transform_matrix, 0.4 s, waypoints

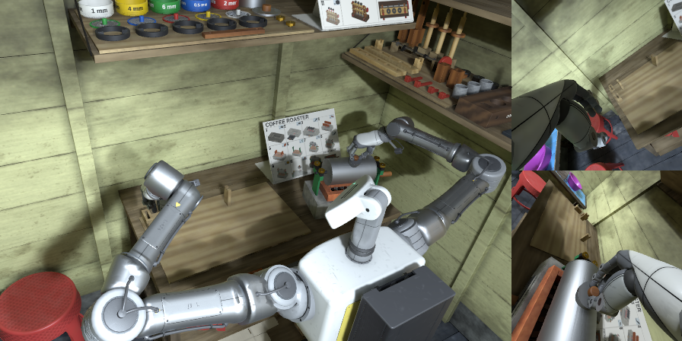R 586 -491 281, 36 -10 -93, 50 86 10, 13, tips 16 34 134, 26 65 135, 6 61 134, -11 46 60. L 467 385 384, 0 -1 -100, -100 0 0, 40, tips 14 -23 134, 25 -79 135, 7 -79 135, -11 -44 71. Base. Camera -441 634 1202, 69 -43 -58, -49 -87 7
right matrix: -0.793 0.495 0.355 0.586 0.494 0.863 -0.101 -0.491 -0.357 0.096 -0.929 0.281; gripper: 0.013; thumb: 0.016 0.034 0.134; index: 0.026 0.065 0.135; middle: 0.006 0.061 0.134; ring: -0.011 0.046 0.060
left matrix: 0.004 -1.000 0.004 0.467 -1.000 -0.004 -0.005 0.385 0.005 -0.004 -1.000 0.384; gripper: 0.040; thumb: 0.014 -0.023 0.134; index: 0.025 -0.079 0.135; middle: 0.007 -0.079 0.135; ring: -0.011 -0.044 0.071
base: 0.000 0.000 0.000

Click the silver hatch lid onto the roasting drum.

right matrix: -0.848 0.510 0.143 0.608 0.511 0.859 -0.037 -0.497 -0.142 0.041 -0.989 0.284; gripper: 0.001; thumb: 0.017 0.047 0.130; index: 0.024 0.057 0.133; middle: 0.006 0.056 0.132; ring: -0.011 0.045 0.061
left matrix: 0.009 -1.000 0.004 0.469 -1.000 -0.009 -0.001 0.385 0.001 -0.004 -1.000 0.383
